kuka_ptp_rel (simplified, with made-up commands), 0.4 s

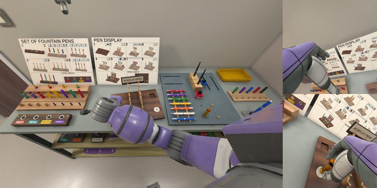R joints 33 4 -46 100 -19 -97 67, 446 -12 76, 5 1 -100, 90 -43 4, 32, tips 15 23 124, 24 71 126, 6 71 126, -10 40 65. L joints 109 11 -53 71 50 -105 45, 574 32 504, 0 0 -100, -100 0 0, 96, tips 15 12 123, 21 -106 124, 4 -106 125, -13 -107 122. Torso joints 519. Base. Head -21 50. Camera 100 -28 590, 60 -23 -77, -36 -93 0

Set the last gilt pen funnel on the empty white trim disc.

R: PTP_REL {A1 1.54, A2 -0.03, A3 1.70, A4 3.80, A5 0.81, A6 -4.50, A7 -2.69}
R: GRIP(33.5)
R: SET_thumb({thumb_x 0.1, thumb_y -1.2, thumb_z 0.0})
